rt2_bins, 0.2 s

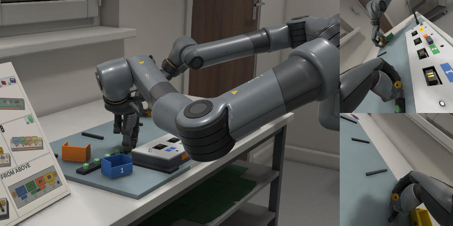R 710 -171 30, 0 1 -100, 90 43 0, 19, tips 17 28 124, 25 64 125, 6 65 125, -13 40 67. L 581 151 32, 0 -1 -100, -36 93 -1, 20, tips 17 -27 124, 25 -64 125, 6 -63 125, -13 -40 67. Base. Camera -139 1297 476, 45 -85 -26, -88 -48 4

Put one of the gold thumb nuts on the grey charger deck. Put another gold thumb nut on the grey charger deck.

0 128 128 128 128 128 128 244 129 132 126 128 128 128 128 126 127 128 128 126 128 128 129 128 128 128 247 129 120 125 128 131 127 128 131 127 128 128 126 128 128 128
